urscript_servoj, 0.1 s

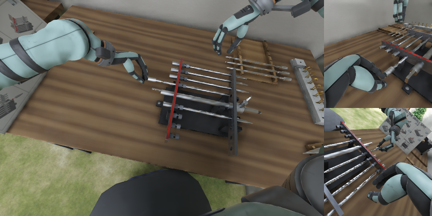R joints 81 90 -52 94 159 -100 -15, 498 -317 145, -19 -6 -98, 23 97 -10, 17, tips 13 25 104, 17 54 106, 4 54 106. L joints 86 46 -61 100 114 -58 49, 493 -54 74, -50 -40 -77, -69 71 8, 3, tips 13 -32 105, 18 -47 105, 3 -47 105. Torso joints 130. Base. Camera 213 -21 413, 43 -17 -89, -24 -97 7
servoj([1.4082, 1.5641, -0.9012, 1.6462, 2.7752, -1.7515, -0.2657]) # right
rq_move(201) # right
set_thumb([0.013, 0.025, 0.104]) # right
set_index([0.017, 0.054, 0.106]) # right
set_middle([0.004, 0.054, 0.106]) # right
servoj([1.4965, 0.7949, -1.0687, 1.7367, 1.9965, -1.0131, 0.8538]) # left
rq_move(245) # left
set_thumb([0.013, -0.032, 0.105]) # left
set_index([0.018, -0.047, 0.105]) # left
set_middle([0.003, -0.047, 0.105]) # left
set_torso([0.130])
set_base([0.000, 0.000, 0.0000])

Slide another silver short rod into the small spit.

rq_move(199) # right
set_thumb([0.013, 0.024, 0.104]) # right
servoj([1.5065, 0.7779, -1.0788, 1.7412, 1.9724, -1.0023, 0.8794]) # left
set_thumb([0.014, -0.032, 0.105]) # left
set_index([0.018, -0.047, 0.106]) # left
set_base([0.000, 0.000, -0.0002])
